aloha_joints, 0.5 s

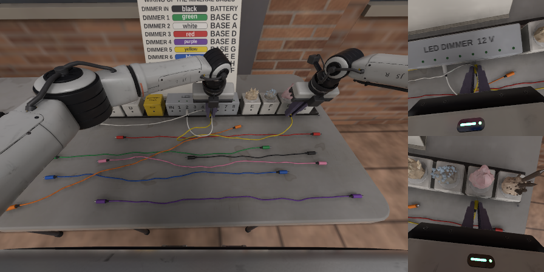R joints 98 48 -117 76 -87 55 27, 614 -352 51, 30 1 -95, 2 -100 -1, 11. L joints 83 -2 -93 56 -109 75 62, 607 -26 52, 30 1 -96, 2 -100 -1, 11. Torso joints 289. Base. Head 0 53. Camera 145 0 510, 61 0 -80, 0 -100 0
[1.451, -0.026, -1.632, 0.982, -1.910, 1.315, 1.088, 0.09, 1.704, 0.830, -2.042, 1.320, -1.522, 0.961, 0.478, 0.08, 0.289, 0.000, 0.000, 0.000, 0.001, 0.919]

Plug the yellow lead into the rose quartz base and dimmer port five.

[1.446, -0.102, -1.617, 0.779, -1.887, 1.284, 0.960, 0.00, 1.662, 0.749, -2.007, 1.161, -1.466, 0.975, 0.390, 0.00, 0.289, 0.000, 0.000, -0.001, 0.004, 0.919]
